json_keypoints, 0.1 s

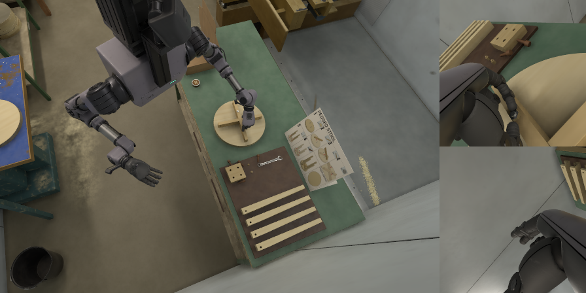R 310 -284 1374, 53 17 83, 81 18 -56, 96, tips 15 -12 123, 26 105 124, 5 106 125, -16 106 122, -40 102 103. L 294 395 930, -2 0 -100, -75 67 2, 7, tips 14 -31 108, 22 -61 110, 5 -45 63, -12 -43 56, -28 -40 51. Base. Camera 717 -311 2409, -26 31 -92, 67 74 5
{"right": {"points": [245.6, -305.2, 1275.0, 262.9, -295.0, 1406.7, 356.7, -273.9, 1341.7], "thumb": [15.1, -12.1, 123.1], "index": [25.9, 105.4, 124.4], "middle": [5.0, 106.3, 125.3], "ring": [-16.1, 106.2, 121.7], "little": [-39.7, 102.0, 103.2]}, "left": {"points": [296.0, 394.8, 1049.8, 283.9, 404.3, 930.1, 304.1, 386.3, 929.6], "thumb": [13.9, -31.1, 108.2], "index": [22.1, -61.2, 110.3], "middle": [5.0, -45.2, 63.1], "ring": [-11.8, -43.1, 55.6], "little": [-27.7, -40.1, 50.7]}, "base": [0.0, 0.0, 0.000]}

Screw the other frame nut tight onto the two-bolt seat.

{"right": {"points": [245.7, -305.1, 1275.0, 263.0, -295.0, 1406.8, 356.7, -274.0, 1341.8], "thumb": [15.0, -12.0, 123.1], "ring": [-16.1, 106.2, 121.8]}, "left": {"points": [293.3, 395.0, 1049.8, 279.9, 399.6, 929.9, 306.7, 390.8, 929.8], "thumb": [13.9, -30.1, 108.4], "index": [22.0, -61.5, 109.6], "middle": [5.0, -44.4, 63.7], "ring": [-11.6, -43.2, 55.6], "little": [-27.3, -39.4, 51.3]}, "base": [0.0, 0.1, 0.000]}
